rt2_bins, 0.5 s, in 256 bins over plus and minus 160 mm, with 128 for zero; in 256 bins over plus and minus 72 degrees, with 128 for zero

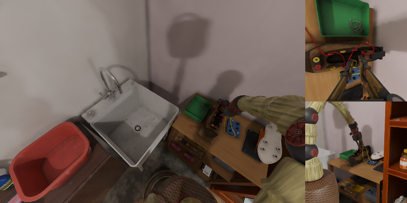R 672 80 140, 41 0 -91, 91 0 41, 17. Base. Head 39 54. Camera 30 239 841, 46 37 -81, 62 -78 0

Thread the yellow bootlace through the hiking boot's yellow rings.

0 130 128 128 128 128 129 255 128 128 128 128 128
